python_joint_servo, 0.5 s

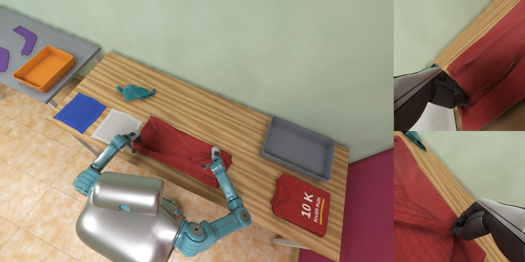R joints 50 42 -66 96 25 -43 43, 567 -172 42, 20 7 -98, 92 33 21, 0, tips 15 38 125, 22 50 126, 4 49 125. L joints -3 31 1 124 21 -73 19, 421 319 42, 3 0 -100, -100 -4 -3, 0, tips 13 -39 125, 21 -50 125, 2 -50 126. Torso joints 322. Base. Camera 77 -178 1296, 43 13 -90, 44 -90 8
right.servo_j([0.876, 0.737, -1.145, 1.671, 0.438, -0.749, 0.756])
right.gripper.move(0.000)
right.move_thumb(0.015, 0.038, 0.125)
right.move_index(0.022, 0.050, 0.126)
right.move_middle(0.004, 0.049, 0.125)
left.servo_j([-0.044, 0.537, 0.015, 2.159, 0.362, -1.281, 0.327])
left.gripper.move(0.000)
left.move_thumb(0.013, -0.039, 0.125)
left.move_index(0.021, -0.050, 0.125)
left.move_middle(0.002, -0.050, 0.126)
torso.move(0.322)
base.move(0.000, 0.000, 0.000)

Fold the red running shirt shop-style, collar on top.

right.servo_j([0.875, 0.736, -1.145, 1.670, 0.437, -0.747, 0.757])
right.move_thumb(0.019, 0.071, 0.111)
right.move_index(0.018, 0.029, 0.116)
right.move_middle(0.005, 0.041, 0.120)
left.servo_j([-0.033, 0.540, 0.015, 2.154, 0.359, -1.279, 0.325])
left.gripper.move(0.001)
left.move_thumb(0.018, -0.073, 0.110)
left.move_index(0.019, -0.030, 0.116)
left.move_middle(0.005, -0.038, 0.120)
